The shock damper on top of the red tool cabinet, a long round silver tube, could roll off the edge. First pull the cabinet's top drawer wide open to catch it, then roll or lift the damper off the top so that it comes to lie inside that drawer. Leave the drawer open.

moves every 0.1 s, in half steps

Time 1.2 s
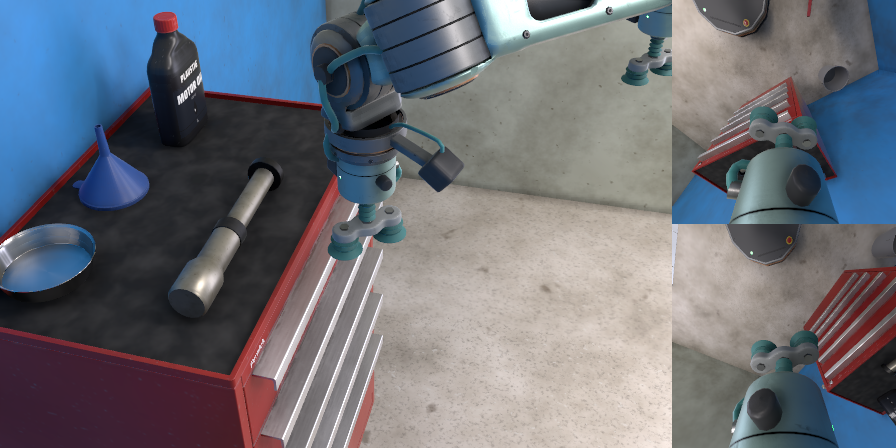C539 R591622468501600499412500453040e663558449 L500621391501600500412501453040e572556399

hold
L498504508500496500500
L497512520500492500500
L492528544500484500500
L488542569500474500500
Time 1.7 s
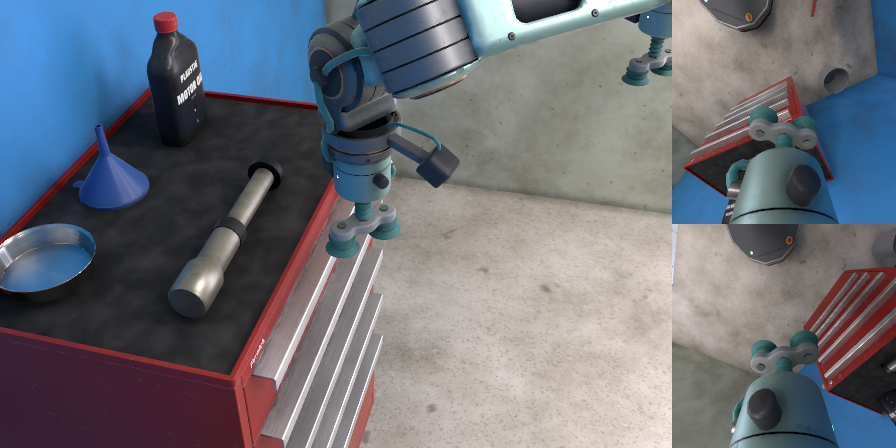C539 R591622468501600499412500453040e663558448 L499625397501600500416501446040e571557400

L487554585500466500500
L485558591500464502500
L485558593502464502500
L485558593502464500500
L485560591502464500500
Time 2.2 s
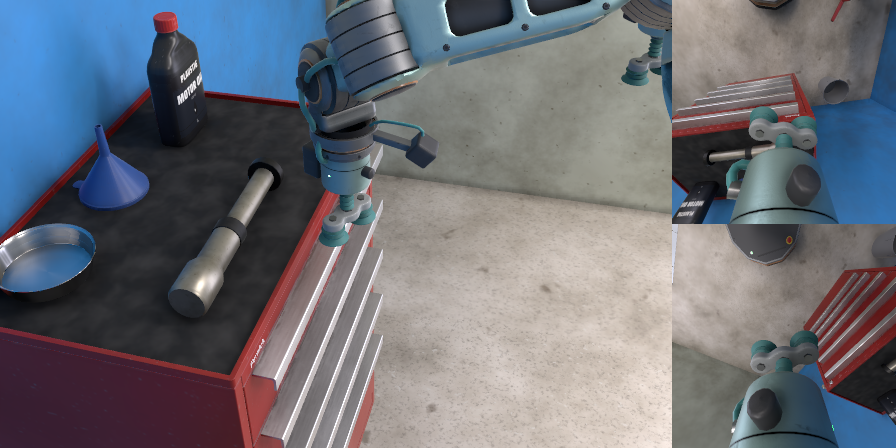C539 R591622468501600499412500453040e664558448 L495640421501600499438500422040e566563407

L483560591500464502500
L483562591500466502500e468540534
L483566587502470502500e464544534
L482570583502474502500e460548530
L480574579502476500500e457554528
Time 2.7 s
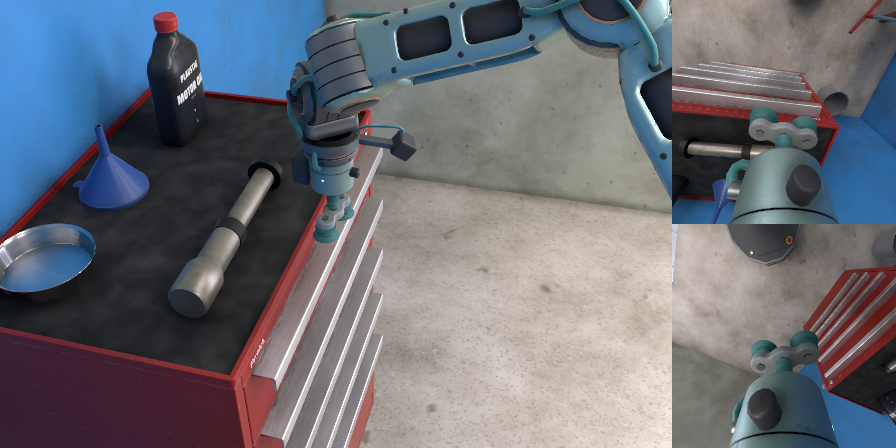C539 R591622469501600499412500453040e664558449 L491657443500600499461499408040e556574415

L478578575502482500500e455560528
L478582571502486502500
L478584567500490502500
L477584561500494502500
L480570547
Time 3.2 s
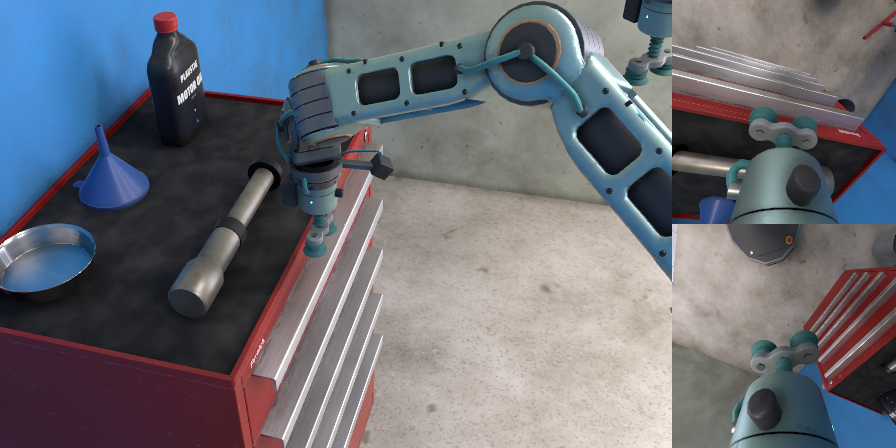C539 R591622469501600499412500453040e664558448 L485679461500600499471499404040e545591422

L486550531502500500500
L493528516
hold
L500500500
hold
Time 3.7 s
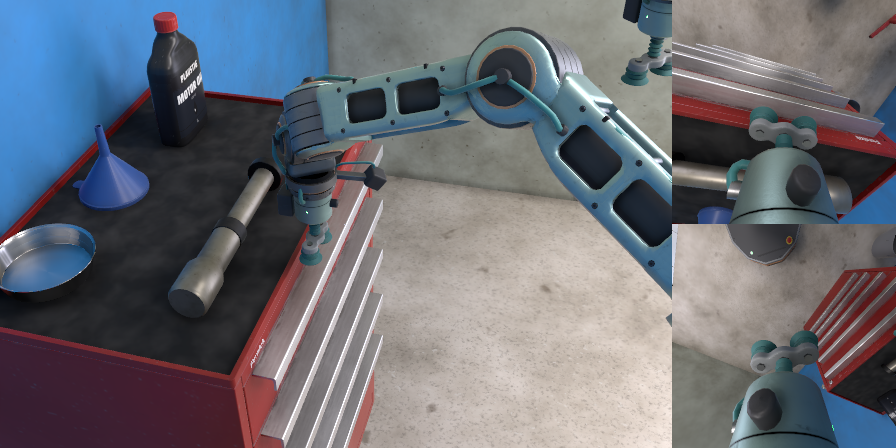C539 R591622468501600499412500453040e663558448 L484684464500600500471500404040e541598424

L500500500500500500460
L498510498
L496524498
L492544496500500502500
L490560497
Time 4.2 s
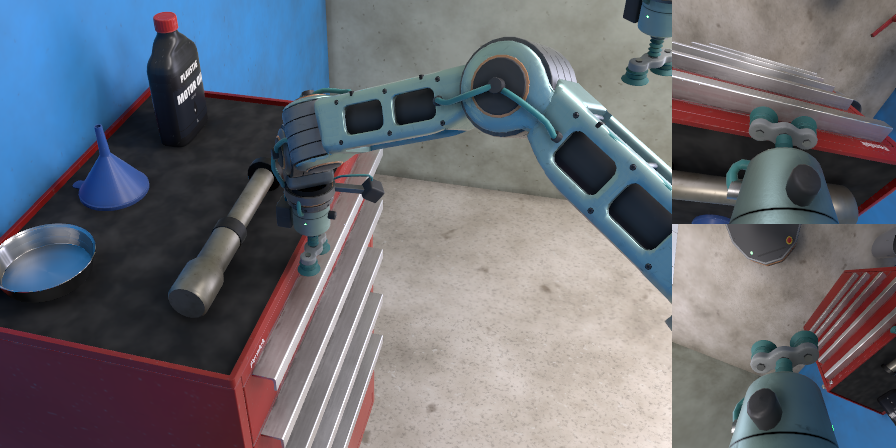C539 R591622468501600499412500453040e663558448 L483690463500600500471500404000e540601424

L490560497
L490548499
L492532500
L494524502
L496516502
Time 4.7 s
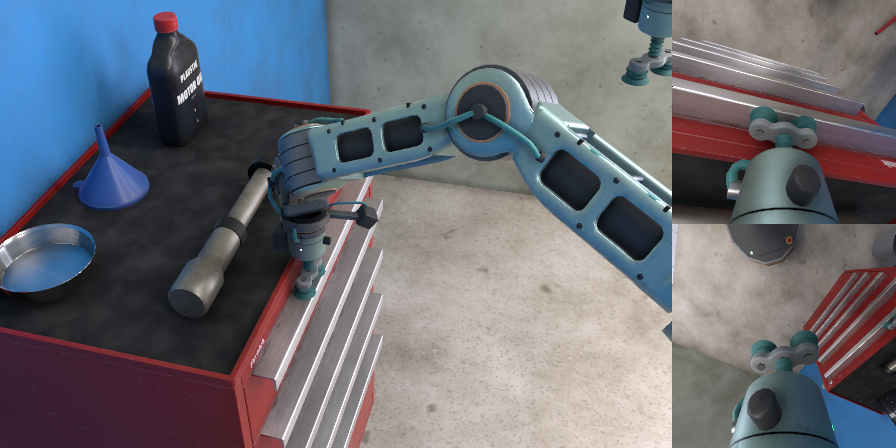C539 R591622468501600499412500453040e663558448 L481699463500600500471500404000e536608425

hold
hold
L498510502
L508510498
L524510495
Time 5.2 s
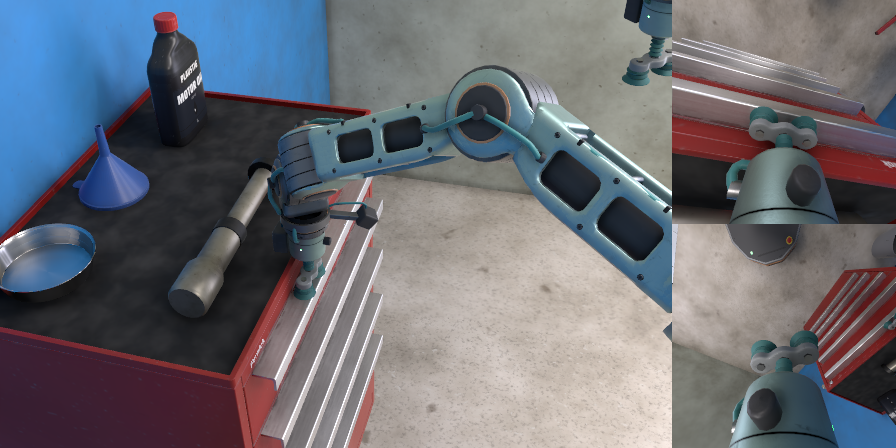C539 R591622468501600499412500453040e664558448 L481700463500600500471500404000e536608425

L551510485
L581508478
L610508468e592458541
L622508465e602462541
L624508463
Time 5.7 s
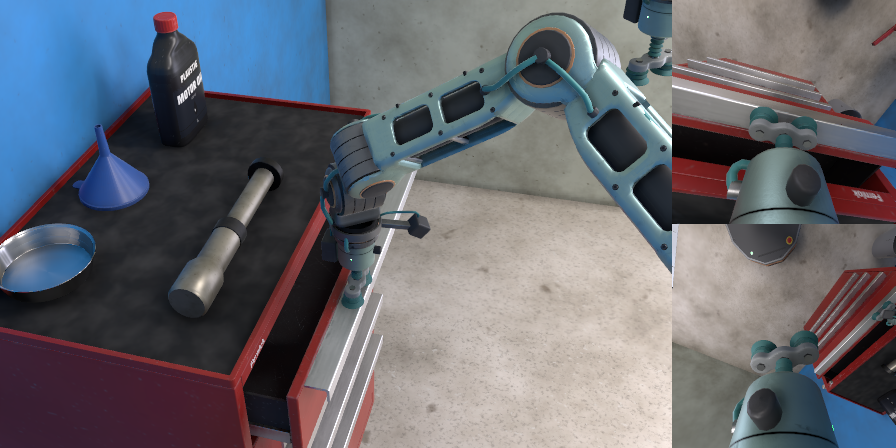C539 R591622468501600499412500453040e664558449 L501700457500600501471501404000e552599432

L622506465
L624506463e591454509
L626506463496498502500e572444490
L628506463e555440479
L628506463e547442473
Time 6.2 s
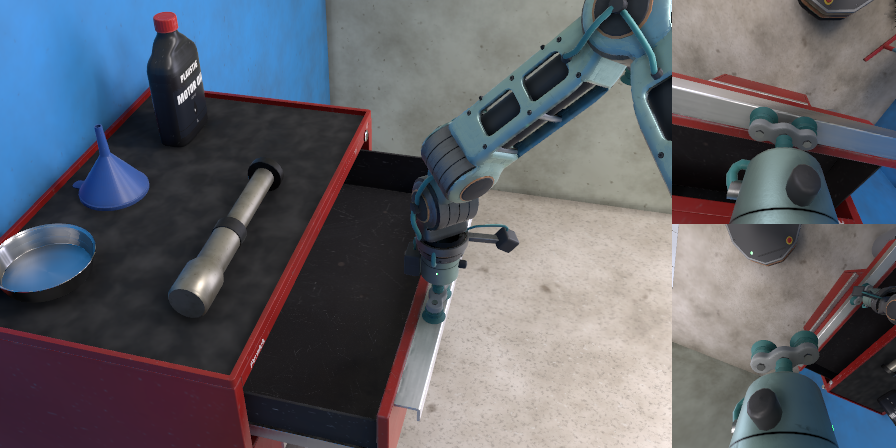C539 R591622468501600499412500453040e663558448 L530700448500600501471501404000e570585431

L626506463e536448470
L624506463498498500500e526454467
L624506463e518460469
L624506463e511468473
L612506468e503476480
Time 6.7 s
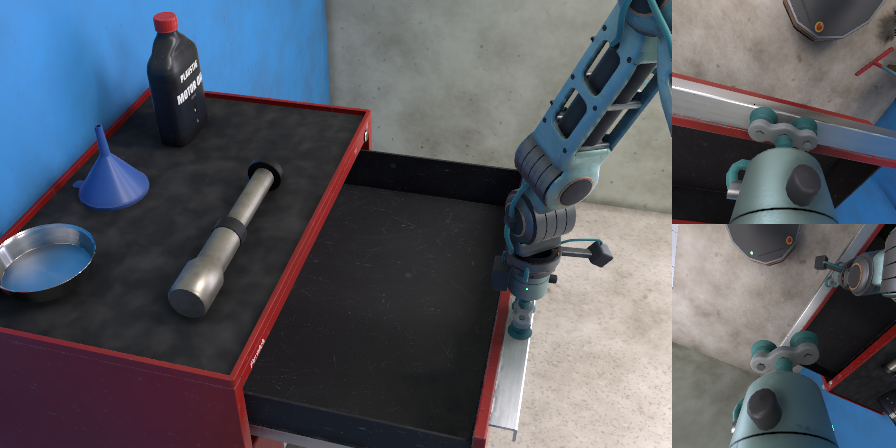C539 R591622468501600499412500453040e663558448 L558700440500600501471501404000e575573422

L597506473e509486489
L573506480e508494496
L553504487e502498498
L532504494e498502500
L520504497e504504504
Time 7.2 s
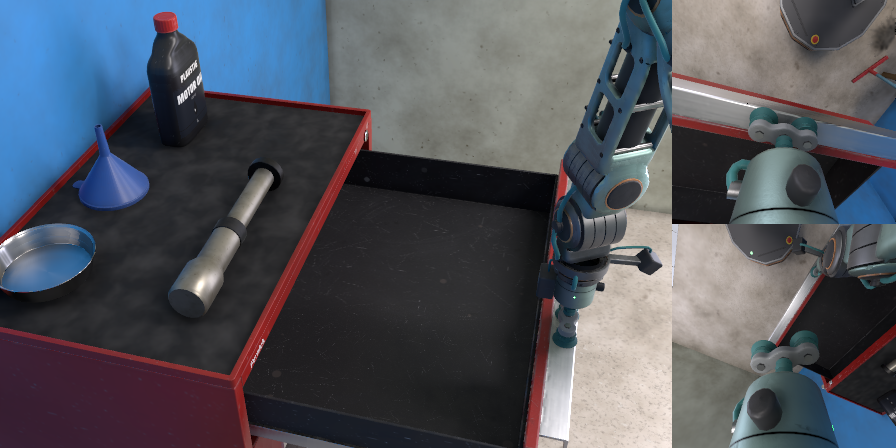C539 R591622468501600499412500453040e663558448 L569700436500600501471501404000e574570419

hold
hold
L510488499498498502530
L502470502
L482444507500498504500
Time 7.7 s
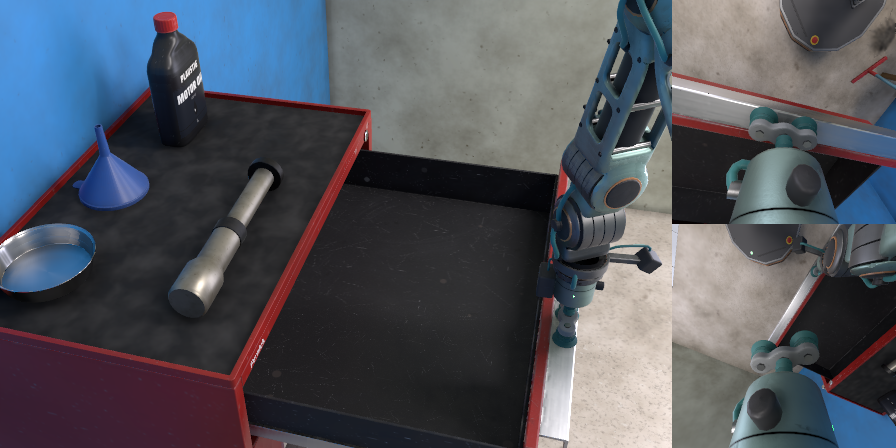C539 R590622469501600499412500453040e663558448 L569697437500600501471501404040e573570418

L455420514502498506500
L427442516506500506500
L403464523508500506500
L391476530508500508500
L393476530510500507500
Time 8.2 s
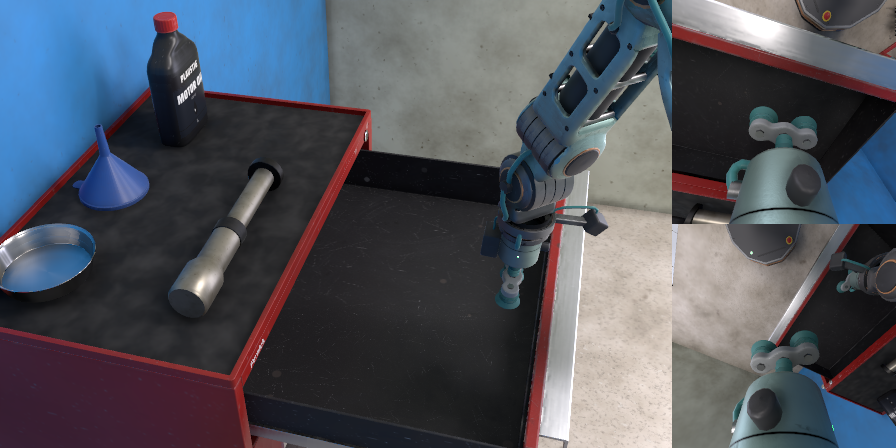C539 R591622469501600499412500453040e664558448 L547685443495600508471506404040e567562406

L397474528511500509500
L399472525511500509500
L397474526511500509500
L395476528510500507500
L393476530510500507500
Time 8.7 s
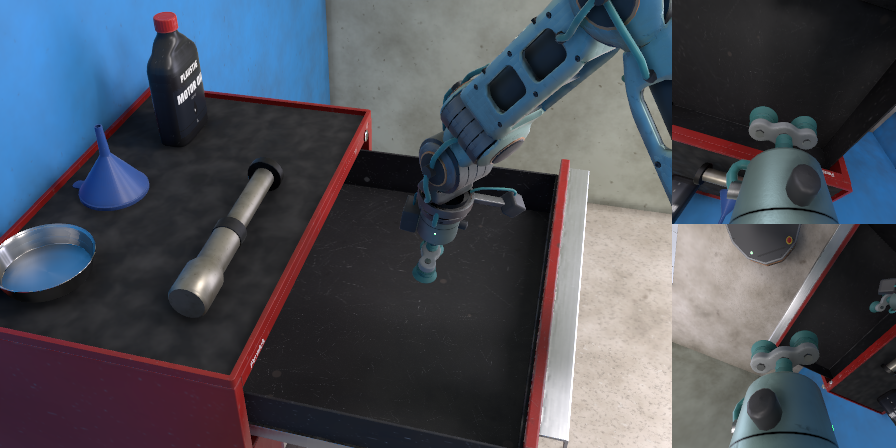C539 R591622468501600499412500453040e664558448 L520678450488598517470513405040e556563402

L393476528513500509500
L395476526513500509500
L397476526511500509500
L395480528511500509500
L393484530511500509500
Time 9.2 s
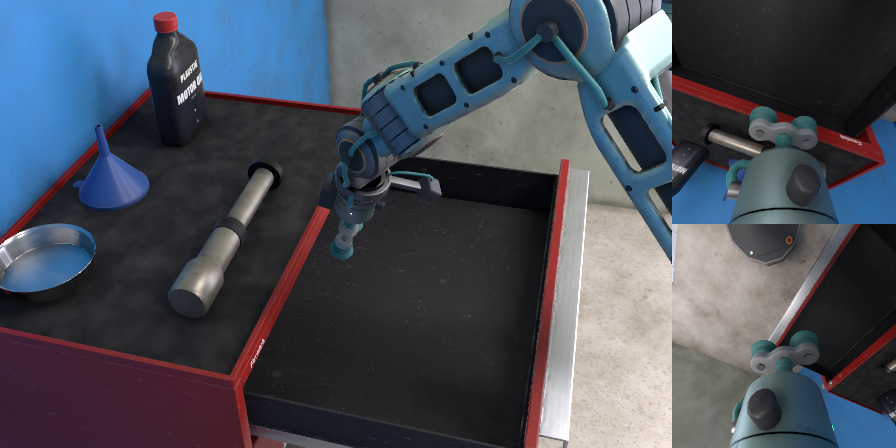C539 R591622468501600499412500453040e664558448 L492672457481595527469520407040e545569400

L391488530512500507500
L393490530512502507500
L395494528513500509500
L393494528511500509500
L393496530511500509500
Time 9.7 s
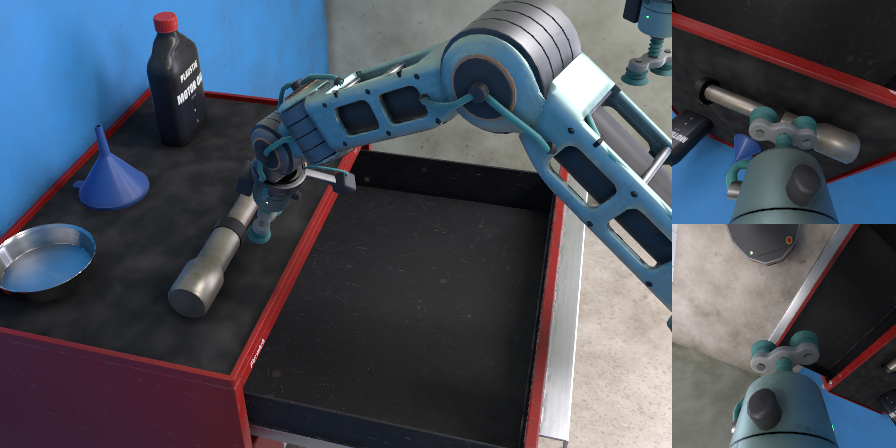C539 R591622468501600499412500453040e664558448 L464670465475590535467527409040e531581401

L394496532513500509500
L398496532512500507500
L403496529512500507500
L427498520508500506500
L453498515506500506500
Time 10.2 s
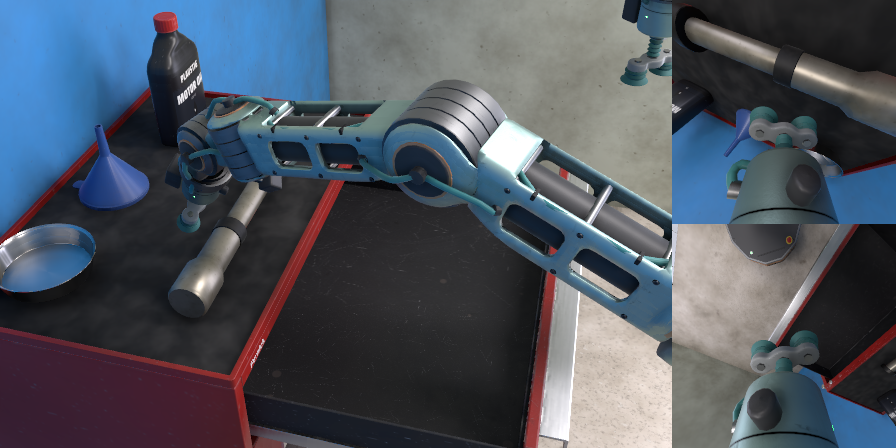C539 R591622468501600499412500453040e664558448 L440669471471586542466532412040e519602403

L478498509
hold
L502498500
hold
L500502500
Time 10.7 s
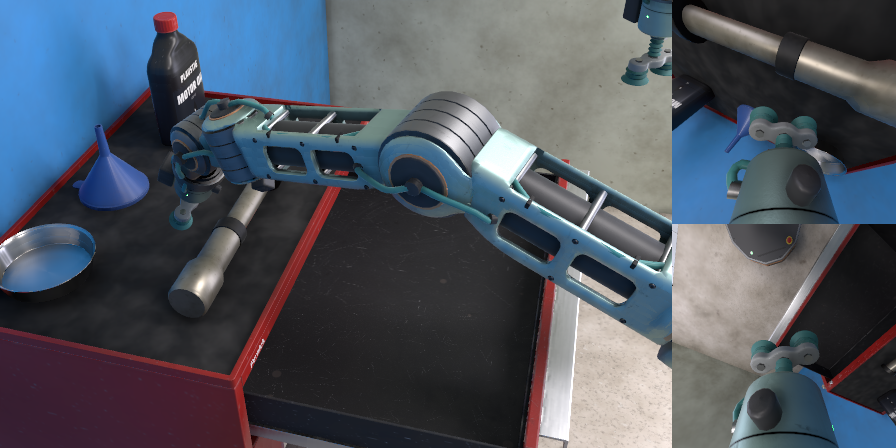C539 R591622468501600499412500453040e663558448 L439669471469585544465533412040e518605403

L498518504
L496536506
L494558508502502498500
L496570508
L508564502
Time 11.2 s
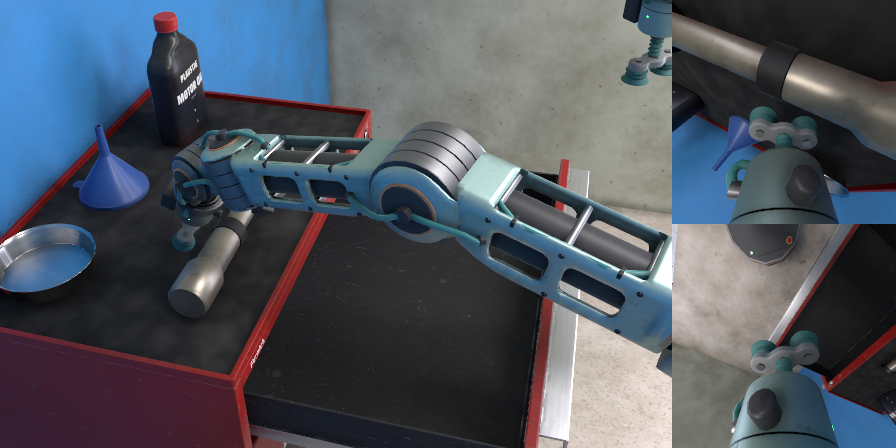C539 R591622468501600499412500453040e664558448 L438682473471585544465534413040e516614404

L526542497
L548518489
L561502483
L565496481
L565502482
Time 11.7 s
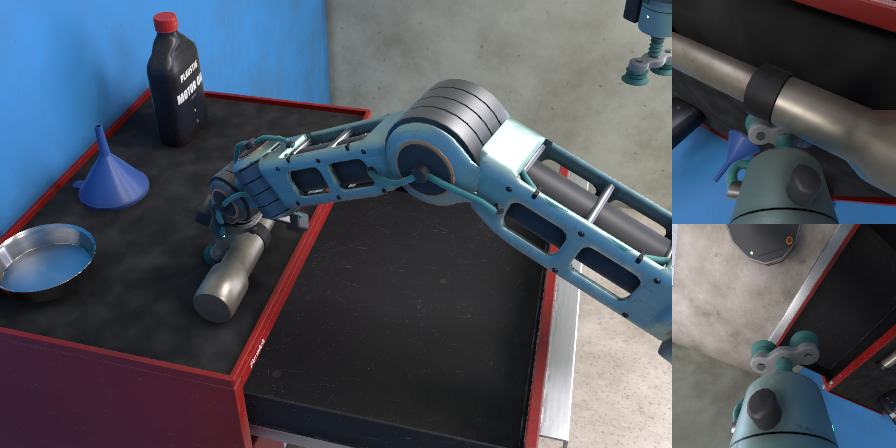C539 R591622468501600499412500453040e663558448 L451685470470584545465534413040e520603404

L551502485
L538498490
L528492493
L526486493
L526482493
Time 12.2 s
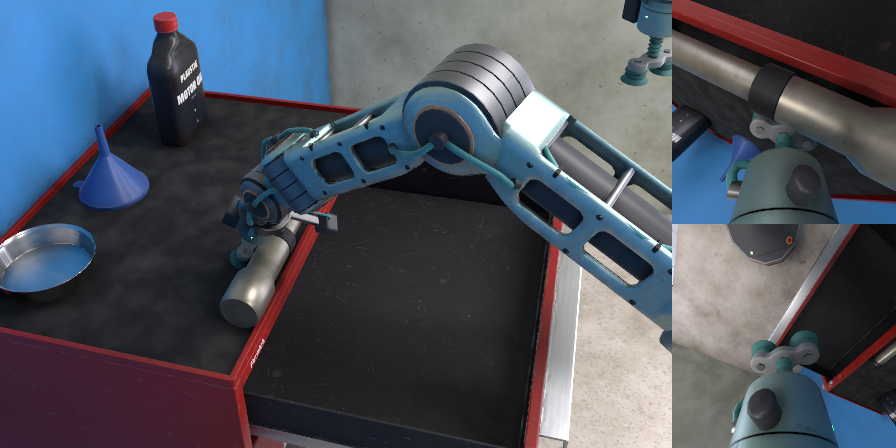C539 R591622469501600499412500453040e663558448 L460684467470584545465534413040e524593402

L530482490
L537488488
L549490485e524466499
L553472485
L543446488
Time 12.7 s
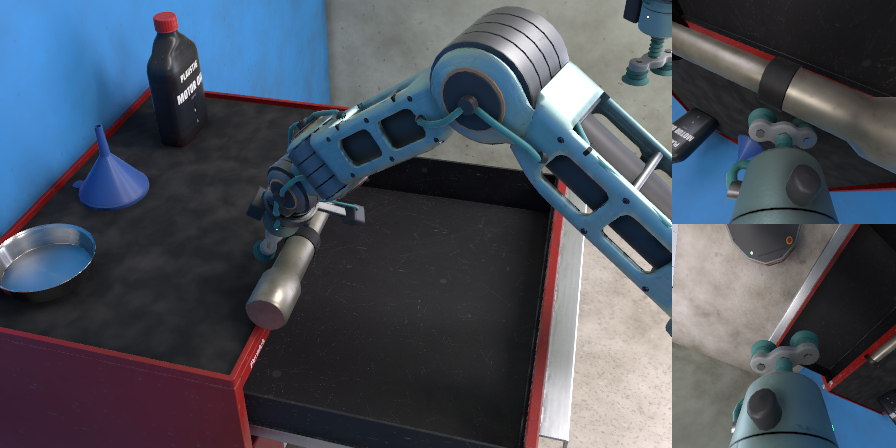C539 R591622468501600499412500453040e663558448 L470677464471585544465534413040e529584401

L532422490
L526410491
L520422493
L514448495
L506474500
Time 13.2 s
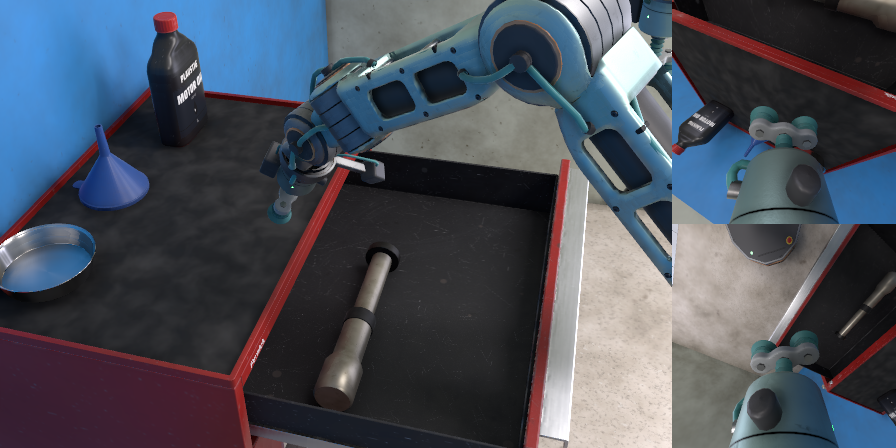C539 R591622468501600499412500453040e663558448 L475659462471585545465534413040e538571394

hold
hold
hold
hold
hold
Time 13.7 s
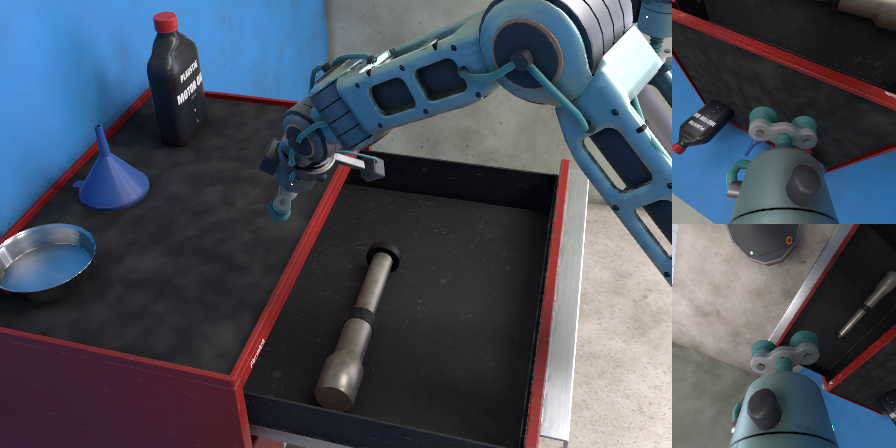C539 R591622468501600499412500453040e663558448 L475659463471585544465534413040e538570394

hold
hold
hold
hold
hold
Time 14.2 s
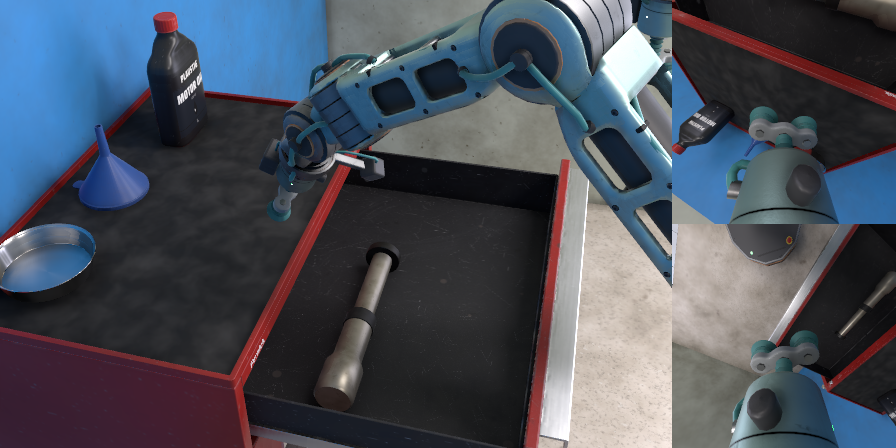C539 R591622468501600499412500453040e663558448 L475659463471585544465534413040e538570394

hold
hold
hold
hold
hold
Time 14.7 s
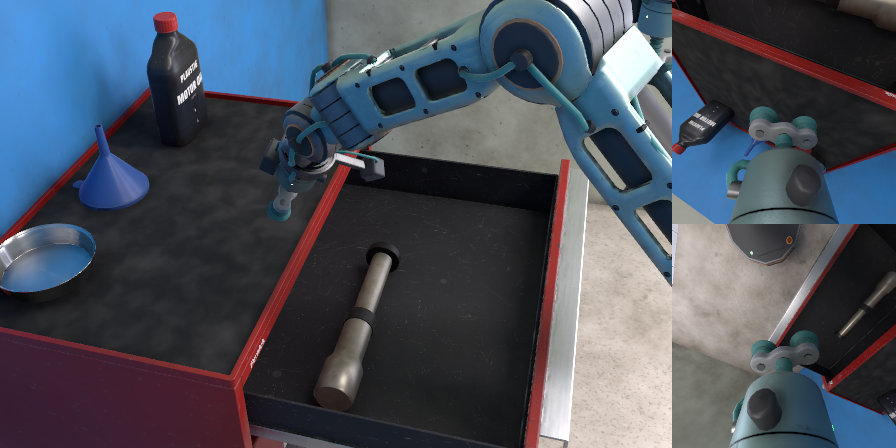C539 R591622468501600499412500453040e663558448 L475659463471585544465534413040e538570394

done
